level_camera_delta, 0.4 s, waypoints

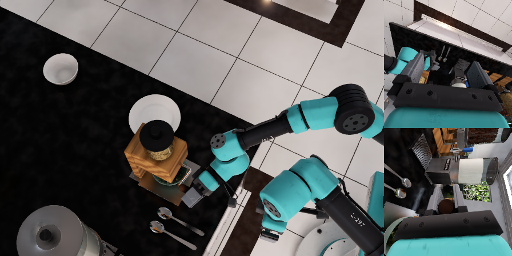R -63 1411 389, -74 24 -63, -12 -97 -22, 23. L 157 1158 274, 0 100 0, -32 0 -95, 94. Camera 1648, -3 91 41, 100 4 0

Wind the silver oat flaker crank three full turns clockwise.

R536454566500500499495 L500500500500500500500
